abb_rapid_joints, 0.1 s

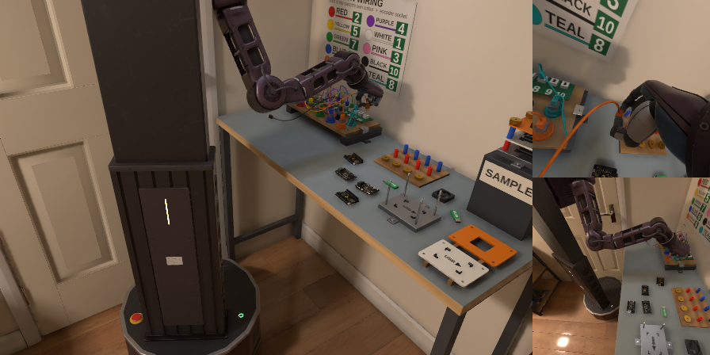R joints -25 16 71 102 24 -63 26, 140 -605 957, 23 -5 -97, 14 -99 8, 3, tips 15 28 90, 15 49 92, 5 37 53, -8 36 47, -18 35 43. Torso joints 828. Base. Camera -1058 -228 1446, 85 -4 -53, -4 -100 1
MoveAbsJ [-24.5,15.7,70.8,102.2,23.9,-63.3,26.5], vmax, fine, tool0;
g_MoveTo 2.5;
Set_thumb [15.1,28.1,90.1];
Set_index [15.4,49.0,91.9];
Set_middle [5.2,37.4,52.7];
Set_ring [-8.3,35.6,47.1];
Set_little [-18.1,34.9,42.9];
Set_torso [827.7];
Set_base [0.0,0.0,0.0];

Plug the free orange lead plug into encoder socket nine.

MoveAbsJ [-24.3,25.3,74.0,89.4,43.0,-60.6,19.4], vmax, fine, tool0;
g_MoveTo 0.0;
Set_thumb [17.0,44.2,80.8];
Set_index [18.9,32.9,80.0];
Set_middle [5.2,37.5,52.6];
Set_ring [-8.6,35.5,47.4];
Set_little [-17.7,34.3,42.9];
Set_base [0.1,0.0,0.0];
